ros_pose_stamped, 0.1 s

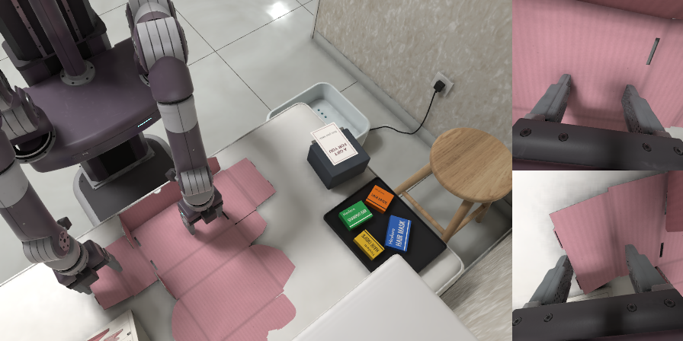R 424 -214 738, 11 14 -98, 0 99 14, 71. L 435 57 712, 1 0 -100, -1 100 0, 70. Base. Camera 843 -113 1754, -37 30 -88, 60 80 2
right_pose: {position: {x: 0.4239, y: -0.2139, z: 0.7385}, orientation: {x: 0.003, y: 0.996, z: 0.069, w: 0.054}}
right_gripper: {position: 0.0713}
left_pose: {position: {x: 0.4351, y: 0.0572, z: 0.7124}, orientation: {x: -0.006, y: 1.000, z: 0.000, w: 0.003}}
left_gripper: {position: 0.0697}
base: {forward: 0.0000, left: 0.0000, turn_left: 0.000}

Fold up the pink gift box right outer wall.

right_pose: {position: {x: 0.4243, y: -0.2060, z: 0.7577}, orientation: {x: 0.001, y: 0.993, z: 0.110, w: 0.051}}
right_gripper: {position: 0.0700}
left_pose: {position: {x: 0.4330, y: 0.0571, z: 0.7019}, orientation: {x: -0.001, y: 1.000, z: 0.000, w: 0.000}}
left_gripper: {position: 0.0700}
